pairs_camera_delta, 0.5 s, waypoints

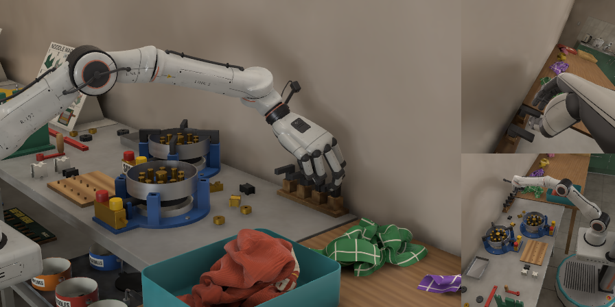R 238 66 1755, 29 85 44, 65 17 -74, 28, tips 21 42 176, 33 91 178, 9 91 178, -14 57 94, -30 56 84. Base. Camera 1513, -1 -95 -31

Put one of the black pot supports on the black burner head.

position x=+0 y=+12 z=+4 rotation rx=+0.1 ry=+0.1 rz=-0.2 grip=-7 thumb thumb_x=+0 thumb_y=+4 thumb_z=+0 index index_x=+0 index_y=-5 index_z=+0 middle middle_x=+0 middle_y=-4 middle_z=+0 ring ring_x=+0 ring_y=+0 ring_z=+0 little little_x=+0 little_y=+0 little_z=+0
